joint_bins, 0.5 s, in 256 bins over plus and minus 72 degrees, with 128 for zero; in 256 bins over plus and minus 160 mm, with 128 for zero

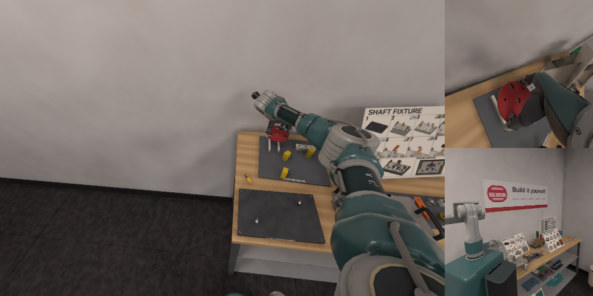R joints 68 46 -76 55 41 -85 98, 630 -484 96, -2 -1 -100, 7 -100 1, 96, tips 15 -9 124, 24 106 124, 6 105 125, -10 42 56, -22 42 51. Torso joints 822. Base. Head -20 47. Camera 130 -33 663, 64 -23 -73, -34 -94 0

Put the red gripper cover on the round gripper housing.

130 154 128 164 134 116 132 225 128 128 128 128 128 128 128 128 128 128 128 128 128 128 128 128 128 128 128 128 128
